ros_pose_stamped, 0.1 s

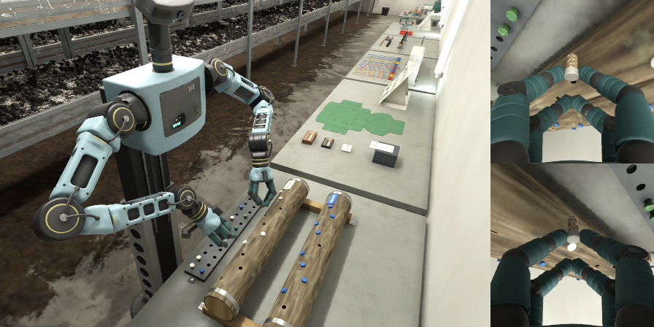R 357 -125 146, 50 35 -79, -70 71 -12, 10, tips 19 -12 130, 19 14 131, -19 5 130, -19 -6 130. L 381 86 147, 30 -35 -89, 71 71 -4, 10, tips 19 13 130, 19 -14 131, -19 -6 130, -19 6 130. Base. Camera 720 -733 898, -38 74 -55, 88 47 3
right_pose: {position: {x: 0.3570, y: -0.1250, z: 0.1464}, orientation: {x: -0.377, y: 0.869, z: 0.067, w: 0.314}}
right_gripper: {position: 0.0099}
right_thumb: {thumb_x: 0.0189, thumb_y: -0.0117, thumb_z: 0.1304}
right_index: {index_x: 0.0186, index_y: 0.0144, index_z: 0.1309}
right_middle: {middle_x: -0.0186, middle_y: 0.0055, middle_z: 0.1301}
right_ring: {ring_x: -0.0186, ring_y: -0.0058, ring_z: 0.1301}
left_pose: {position: {x: 0.3807, y: 0.0864, z: 0.1466}, orientation: {x: 0.368, y: 0.899, z: -0.107, w: 0.213}}
left_gripper: {position: 0.0104}
left_thumb: {thumb_x: 0.0188, thumb_y: 0.0126, thumb_z: 0.1303}
left_index: {index_x: 0.0186, index_y: -0.0140, index_z: 0.1310}
left_middle: {middle_x: -0.0186, middle_y: -0.0055, middle_z: 0.1301}
left_ring: {ring_x: -0.0186, ring_y: 0.0057, ring_z: 0.1299}
base: {forward: 0.0000, left: 0.0000, turn_left: 0.000}

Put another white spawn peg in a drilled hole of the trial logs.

right_pose: {position: {x: 0.3990, y: -0.1317, z: 0.1662}, orientation: {x: -0.379, y: 0.851, z: 0.047, w: 0.361}}
right_gripper: {position: 0.0000}
right_thumb: {thumb_x: 0.0189, thumb_y: -0.0031, thumb_z: 0.1268}
right_index: {index_x: 0.0186, index_y: 0.0006, index_z: 0.1250}
right_middle: {middle_x: -0.0186, middle_y: -0.0057, middle_z: 0.1242}
right_ring: {ring_x: -0.0186, ring_y: 0.0055, ring_z: 0.1243}
left_pose: {position: {x: 0.4344, y: 0.1021, z: 0.1665}, orientation: {x: 0.365, y: 0.902, z: -0.117, w: 0.198}}
left_gripper: {position: 0.0000}
left_thumb: {thumb_x: 0.0188, thumb_y: 0.0049, thumb_z: 0.1270}
left_index: {index_x: 0.0186, index_y: -0.0001, index_z: 0.1252}
left_middle: {middle_x: -0.0186, middle_y: 0.0063, middle_z: 0.1243}
left_ring: {ring_x: -0.0186, ring_y: -0.0061, ring_z: 0.1242}
